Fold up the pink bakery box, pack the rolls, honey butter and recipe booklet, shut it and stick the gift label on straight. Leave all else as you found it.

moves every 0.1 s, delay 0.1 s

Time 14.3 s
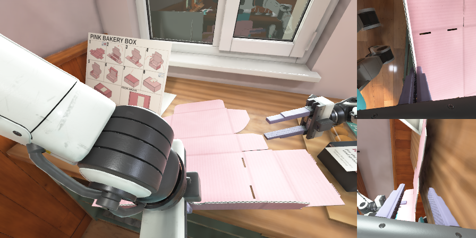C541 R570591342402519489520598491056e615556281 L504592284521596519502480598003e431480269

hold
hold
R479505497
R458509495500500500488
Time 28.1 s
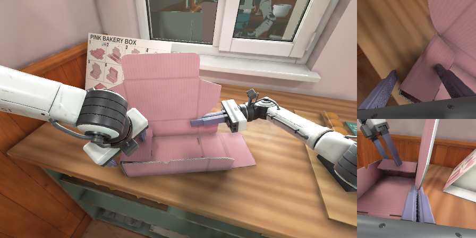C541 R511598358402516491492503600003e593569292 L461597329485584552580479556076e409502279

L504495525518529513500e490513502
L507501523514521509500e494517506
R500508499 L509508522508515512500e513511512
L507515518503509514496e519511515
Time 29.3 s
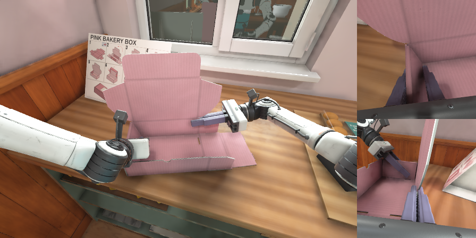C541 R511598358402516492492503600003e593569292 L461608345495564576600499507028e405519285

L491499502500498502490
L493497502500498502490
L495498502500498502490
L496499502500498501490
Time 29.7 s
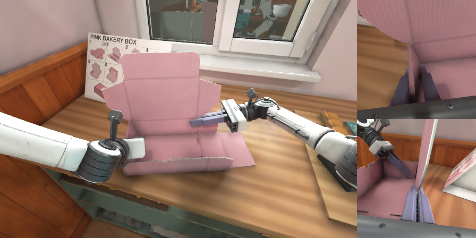C541 R510598358402516492492503600003e593569292 L460607345495564577600499507020e403520284

L497500501500498501491
L498500501500498501492
L500500502499499501494
L500500502499499500495
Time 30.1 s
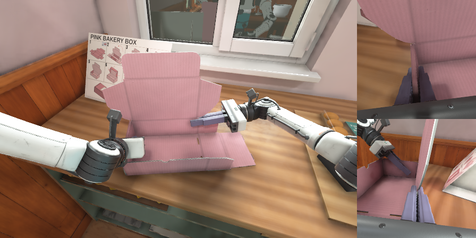C541 R511598358402516492492503600003e593569292 L459607345494564577600500508011e403519284

L501500502500498500495
L501500502500498500495
hold
L501501503502499500500
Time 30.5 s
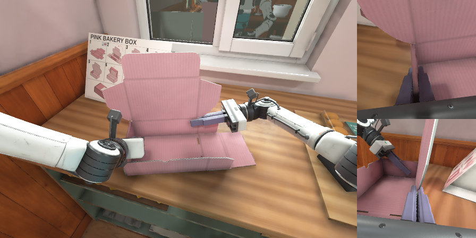C541 R511598358402516492492503600003e593569292 L459607345494564576600500508009e403519284

L501506506506499501500
L501510507510500501500
L501513506510499500500
L501514503508499500500
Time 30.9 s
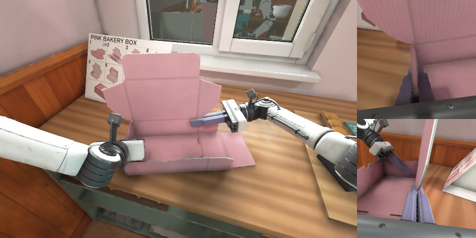C540 R511598358402517492493503600003e593570293 L459608347494558581600500507010e404523286

L501515502
L501515501505499500509
hold
L501515501505499500490
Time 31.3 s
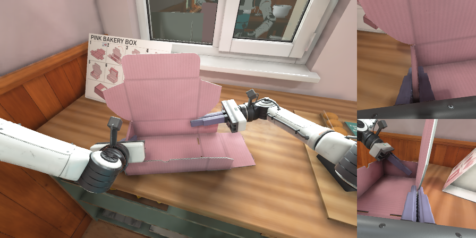C540 R511598358402517492493502600003e593570293 L459607347494557582600500507009e404523286

hold
L501514502506499501509
hold
hold
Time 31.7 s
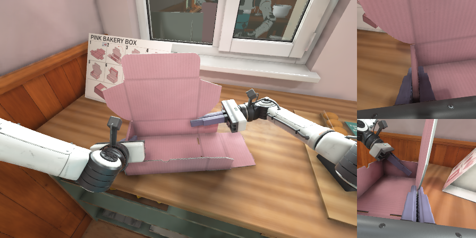C540 R511598358402517492493502600003e593570293 L459608347494557582600500507010e404523286

hold
hold
hold
L500509501503499501490
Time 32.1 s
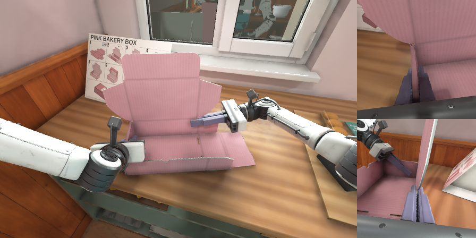C540 R511598358402517492493502600003e593570293 L459608347494557582600500507010e404523286

R500508498499499499527 L500505500501500500500
L501503501501500500500
R501507499 L501503501
R502507499
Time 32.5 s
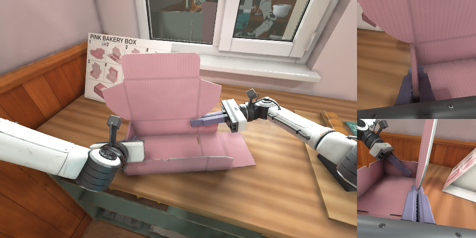C541 R511598358402517492493502600003e594569292 L459608346494559581600501507009e404522285

R506502500499499500500
R528493503
R553487506
R564485507500501500500
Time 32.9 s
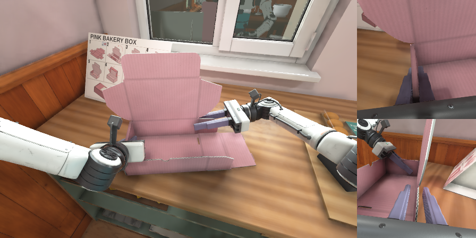C541 R520597358402517491492503600030e596567292 L459608346494559581600500507009e404522285

R559488507500502498500
R539502511500505490500
R517517514501510481470e527485489
R501526514501513477500e532484483
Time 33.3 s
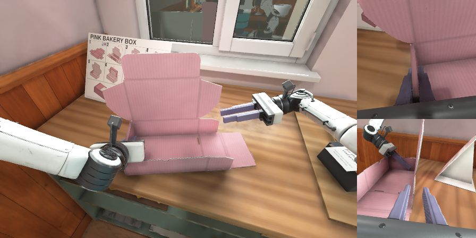C541 R540594361403524496497503600030e600563291 L459608346494559581600501507009e404522285

R492527511501512479500e523487486
R476522502501507488500e511494492
R466515491501503496500e506501494
R477508478
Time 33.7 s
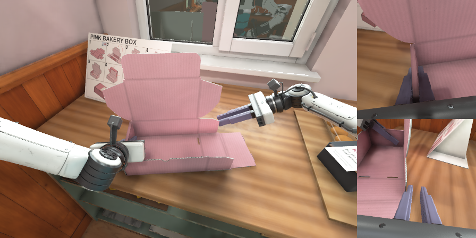C541 R536605365414549511513500599007e609558286 L459608346494559581600501507009e404522285

R492503469
R490501465
R478501466
R468501476
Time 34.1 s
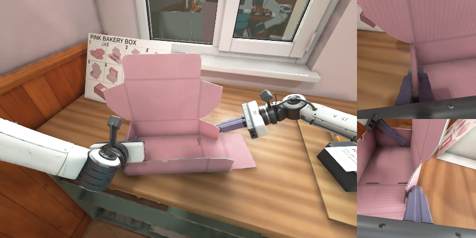C541 R528607353414550513514499599000e617558278 L459608346495559581600500505009e403522285

R464500489
R466500502
R471500511
R478500514
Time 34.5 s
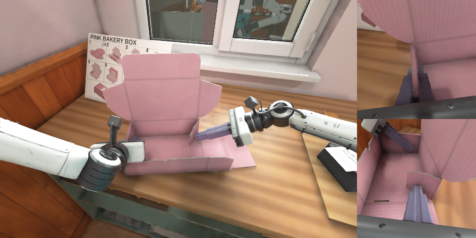C541 R512607348414550512513500599000e613559282 L459608346494559580600500507009e404522285

R486500514
R495500510
R504499503
R526495498
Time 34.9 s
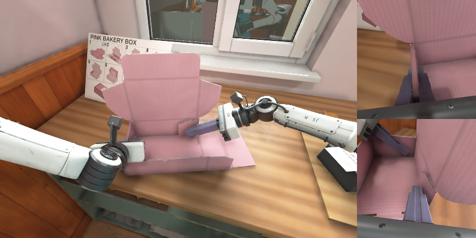C541 R507607353414550511513500599000e609559286 L459608346494559580600501507009e404522285

R548491493500499500500
R558490485500489500500e519490485
R558491476500479500500
R552494465500484500500
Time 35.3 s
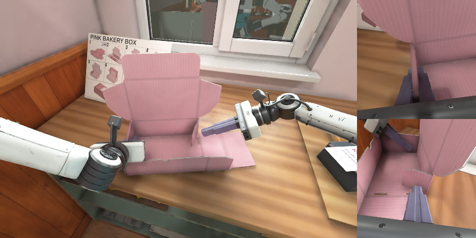C541 R528603348414550502502499600000e617556279 L459608346494559580600501507009e404522285

R543499453
R532502447
R521503446
R506505450
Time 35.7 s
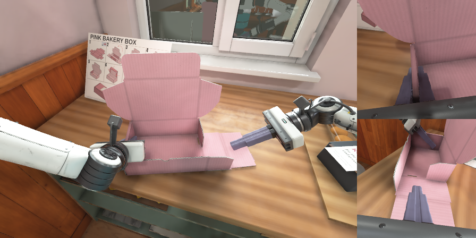C541 R544602330414551495493499600000e627552265 L459608346494559580600501507009e404522285

R491507458
R472510480
R461511504
R470507522e485512531
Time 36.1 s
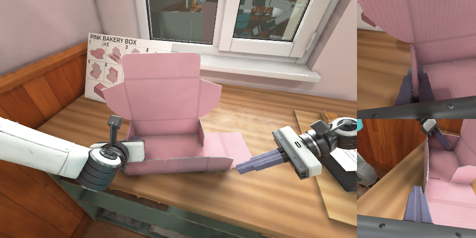C541 R538606314414550494493499600000e631551258 L459608346494559580600501507009e404522285

R486502531e485510528
R484500532e483510528
R473500529
R465500518
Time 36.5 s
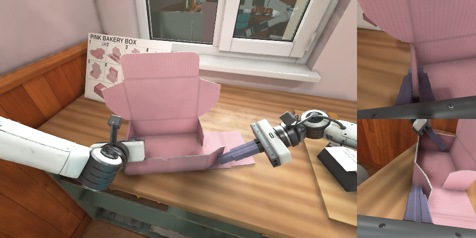C541 R528607326414550493492500600000e623556271 L458608346493559580600501508009e404522285

R464500505
R468501493
R474500485
R482500483
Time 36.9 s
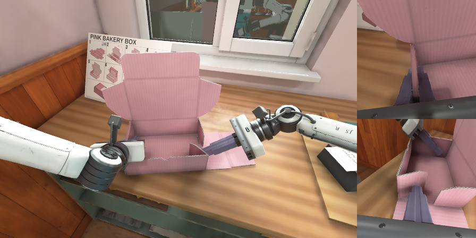C541 R514607327414551494492500600000e619557275 L459608346494559580600501507009e404522285

R490500485
R496501491
R504500498
R524495507
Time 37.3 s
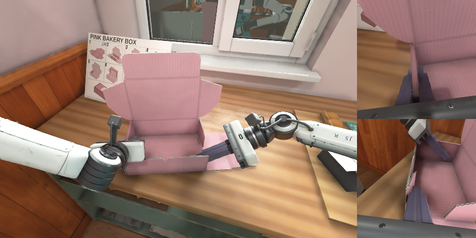C541 R510607322414550494493499600000e620557274 L459608346495559580600500506009e404522285

R544490514
R546490516500500498500
R539493515500499495500
R535495515500499493500e503487500
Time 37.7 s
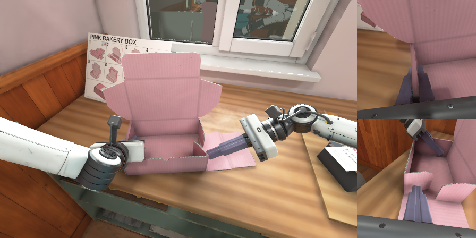C541 R527603327415552494493500600000e625554269 L459608346495559580600500506009e404522285

R533496514500500493500
R520497508
R506500503
R500501501500500499500
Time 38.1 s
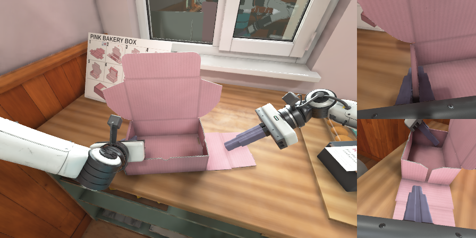C541 R538601332419558494493500600000e625550269 L459608346495559580600500506009e404522285

hold
hold
R531500510501500491500
R561501518502501483500 L500502500502499499500
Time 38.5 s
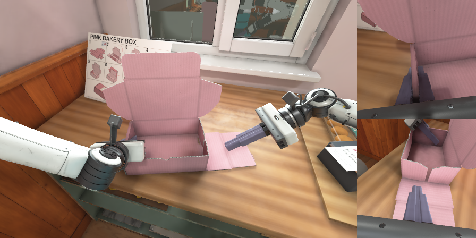C541 R539602332421560494492500600000e626549269 L459608346495559580600500507009e404522285

R568505514501501483500 L499500500503499495500
R560509506500500488500 L499497500503500490500e479511490
R536506502500500494500 L498495500502500488500e472517485
R510502500 L498493500502500489500
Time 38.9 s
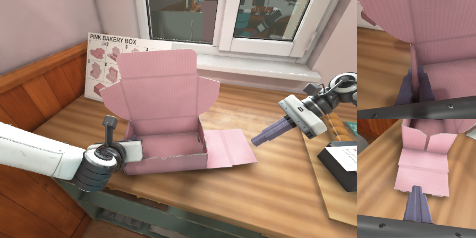C541 R565603337434575496493500600000e627546267 L458607346498558581600493507009e399524283

R489501500 L499494501501500493500
R476501499500500499500 L500498500
R472501498
R473499498
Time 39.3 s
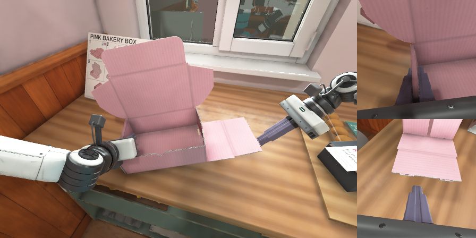C541 R561604337436577496493500600000e626546268 L458606346504557582598483507009e393527279

R479493499 L501502500500500504500
R485487500503498500500 L502505500500500509500
R485483501518487499500e503491497 L504507500500500510500
R483481503534475497500 L503507500499500510500
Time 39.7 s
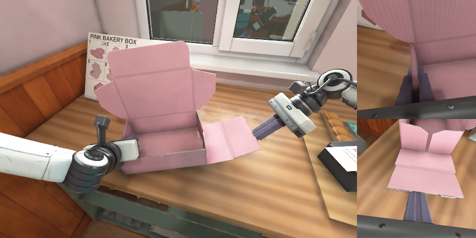C541 R552600337437577498490495599000e626545269 L458607346499557582599492507009e398526282

R479476504540470495500
R477473505541470495500 L499504500501499503500
R474474504541470496500
R472477503541470496500
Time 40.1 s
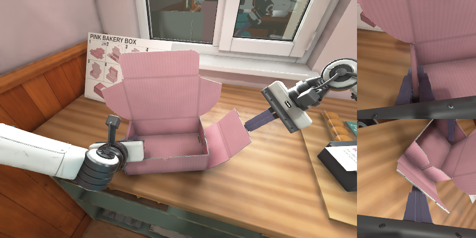C541 R544591338439578515453449572000e628543266 L459608346496559581600499506009e401525284

R470482502541469495500
R470486503539472494500
R469493503528486489500e494496511
R469497504518502484530e485491527
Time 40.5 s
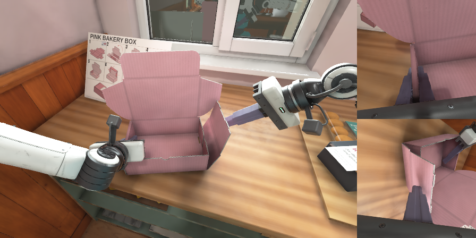C541 R531582340435568533429430503000e629544265 L459607346495559581600500506009e401525284

R472503506515509479500
R479510508515509476540
R486515510516508475540
R491521510516507474540
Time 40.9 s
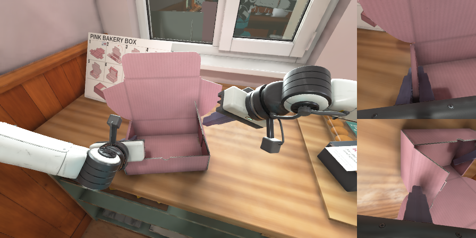C541 R519584342464573558409460493009e613541286 L459608346494559580600500507009e401525284

R490520509514504477540
R489518508511502481516
R493522508508501486500
R500527509506501489492
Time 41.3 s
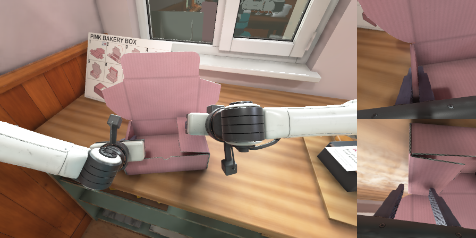C541 R515591345488567573401489493060e598543297 L459608346494559580600500508009e402525284

R503530508502501493500
R502530507499500498484
R503528508498500500500
R503526508499500500481
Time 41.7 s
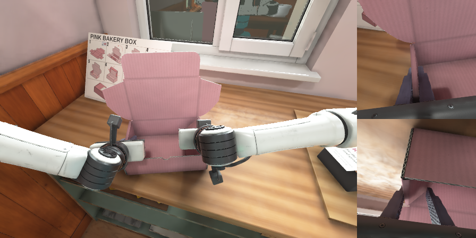C541 R514602349495565576400500493045e592548299 L459608346494559580600500508009e401525284

R506516508
R506510505500500500490
R509506505500502499490
R512504505500502499490
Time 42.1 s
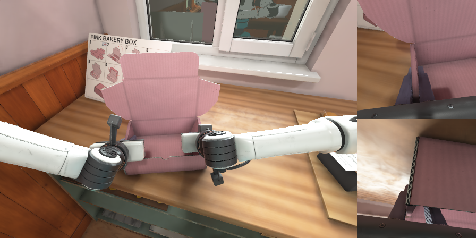C540 R516607351493564576400499492029e594550298 L458608347493559580600500508009e402525285

R512502505500502498490
R510500504500502498490
R507500503500502497490
R506500504500502497490
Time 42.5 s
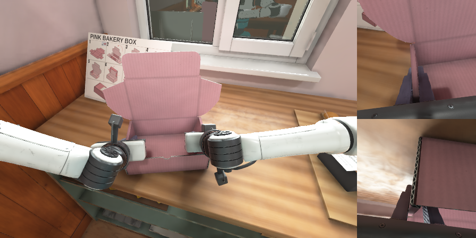C541 R518607351493564576400498492021e596550297 L459608346494559580600500508009e402525285

R505500503500502498490
R505501503500502498491
R504501503500502498492
R504501503500502498492
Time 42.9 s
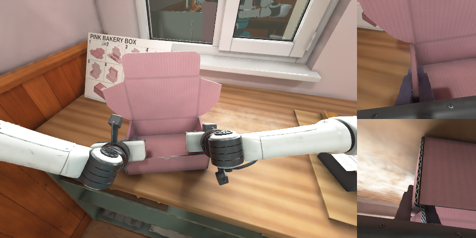C541 R518607352493564577400498492015e597550297 L459608346493559580600500508009e402525285

R503501502499501498493
R502501502499501499495
R501501502500502499495
R500502503500502499509
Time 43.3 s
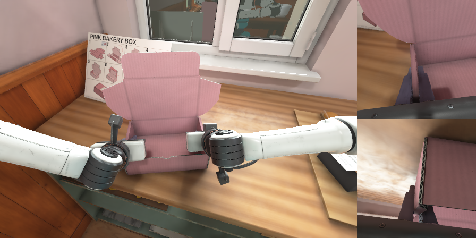C541 R519607352493564577400499492009e597549297 L459608346493559580600500508009e402525285

R498503505500500500500
R497505506500499500500
R498508505
R499510504500500500504
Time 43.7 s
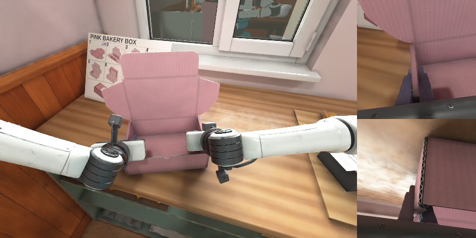C541 R518607353493564577400500490009e597549297 L458608347492559580600500510009e402525285

R501505504500500500491 L500503499
R502500502
R502498502
R502496502501500500484
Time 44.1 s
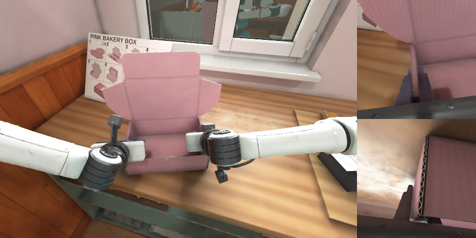C541 R518609353493565576400500490016e596550297 L459608346494559581600500508009e402525285

R500493501
R501493501
R500496501500499501500
R500498500
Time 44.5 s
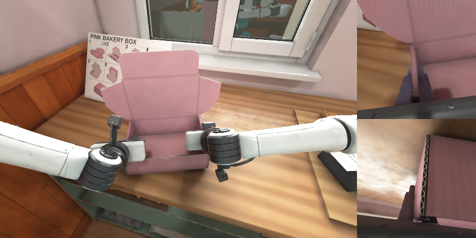C541 R519607354495564577400502491009e596549297 L459607346494558581600499508009e402526284

hold
hold
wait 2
R499504500504499502500e503503498
R497509499508498503500e496491503
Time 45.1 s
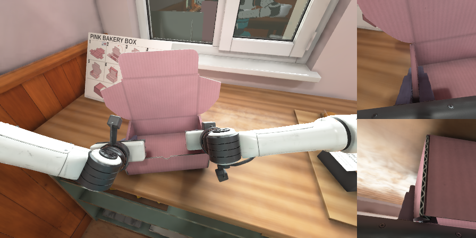C541 R519608354494563577400501492009e596550297 L459607346494558582600499508009e402526285

R492510496510498503500e477465514
R497511497510498501500e464447517
R501511498509498501500e471466510
R502512499509499500509e483498506
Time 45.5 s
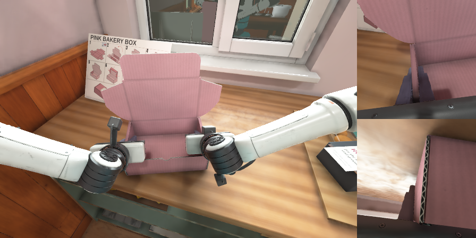C540 R519608354493559580400499491010e587528302 L459607346494557582600500508009e402526285

R502512499509499500500
hold
hold
R502513498
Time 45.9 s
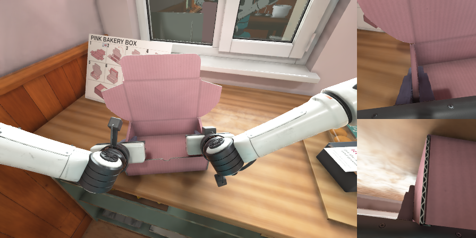C541 R518609354492559581400499491011e586528302 L459608346494558581600500508009e402526285

hold
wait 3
R502508496502500499520 L500505502498500500521
R501504495497500498500 L500504503496499500500
R499499497500499499500 L499501504498498500500
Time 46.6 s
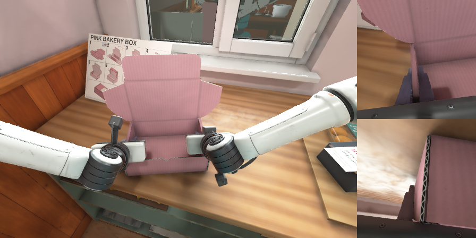C541 R519609353494563577400500492010e586526301 L459609346494561579600500507009e402525285

R499498498 L499501502
R501499499
R501497497 L500497497
R501486488498500500500 L501486487497500499500
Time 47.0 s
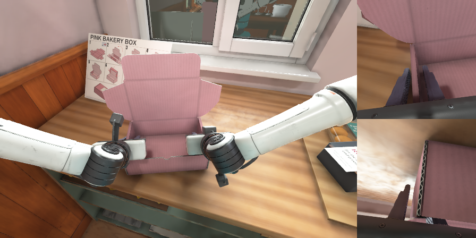C541 R519608352493562578400500491030e587526301 L459608346493561579600500509030e402525285

R502474478495500500500 L502474478494500499500
R504468476493500499500 L500468476492500500500
R506467479490500499500 L498467478490499500500
R507466483487500499500 L496466482487499499500
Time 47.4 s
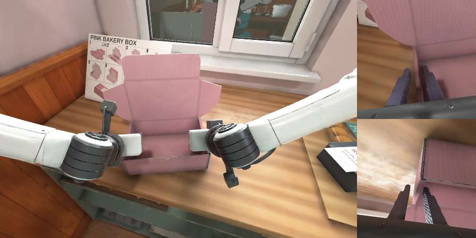C541 R520597343494568573400500491030e590518298 L459597338493569572600500509030e399516280

R510467486486501498539 L495466485486498498514
R518478493490502499500e519483480 L494474492487490492500
R527491500495503500500e524495481 L493485499489481487500e496493491
R532497503497504500500e526503482 L493490503490476485500e499497496
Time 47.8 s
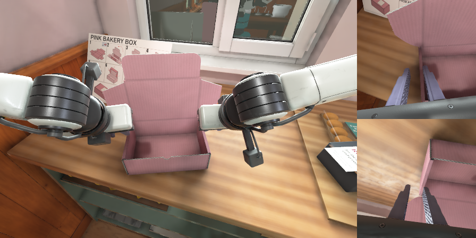C541 R527585339496579561400500493030e599507289 L457584332493582557598494520035e394505272

R533498504498504500500e525505482 L494490503491475485500
R533498504498504500500 L493490502491474486500
R533498505498504500500 L493490502490474487500
R533499505498504499500 L494490502490474487500
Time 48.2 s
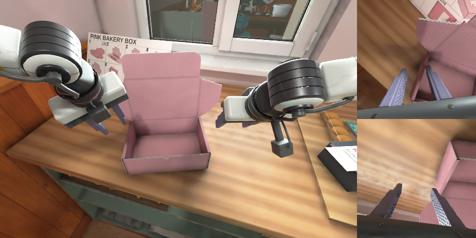C541 R541584340499581558400499498069e610509280 L454579333493591542579479558044e393504270

R532499505498504499500 L494490502491474487500
R532499506498504500500 L493490502491474488500
R532500506498504500500 L492490502490474489500e502498501
R532501506498503500500 L493490503489474489500
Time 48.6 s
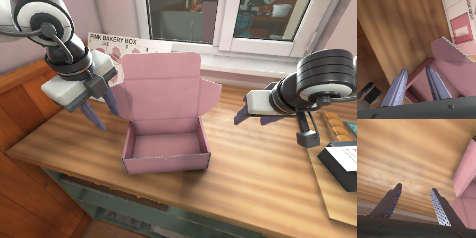C541 R556583342502583556400499504069e619513272 L451575334498597525545478587044e393505271

R532500506499503500500e515515484 L494490503490474489500
R532500506499504500500e514517485 L493491502490474489500
R532500507499504500500e511512486 L493490502489474490500
R532501506498503499500 L493490502488474490500
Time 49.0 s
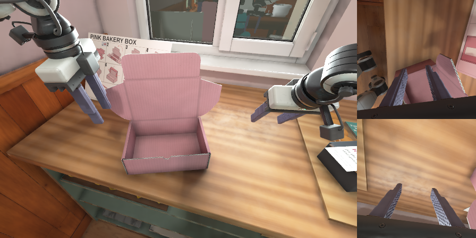C541 R572584346505584553400499510069e628521263 L447570335509599508498492600044e394506272

R532500506498503499500 L494490502488474491500
R532500506498503500500 L493490502488474491500
R532500506499503500500 L493490502487475491500
R532500506499504500500 L493490502486475492500
